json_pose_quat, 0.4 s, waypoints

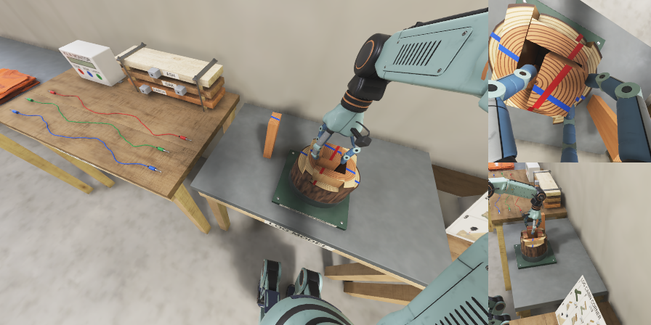R 407 63 1005, -19 9 -98, 26 97 4, 63, tips 0 -57 147, 27 15 147, -27 15 146. Base. Camera 47 226 1417, 54 12 -83, 22 -97 0
{"arm": {"position": [0.407, 0.063, 1.005], "rotation": [0.101, -0.126, -0.986, -0.032], "gripper": 0.063, "thumb": [0.000, -0.057, 0.147], "index": [0.027, 0.015, 0.147], "middle": [-0.027, 0.015, 0.146]}, "base": [0.000, 0.000, 0.000]}

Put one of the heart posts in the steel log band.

{"arm": {"position": [0.407, 0.064, 1.040], "rotation": [0.101, -0.126, -0.986, -0.034], "gripper": 0.103, "thumb": [0.000, -0.057, 0.146], "index": [0.049, 0.028, 0.147], "middle": [-0.054, 0.031, 0.146]}}
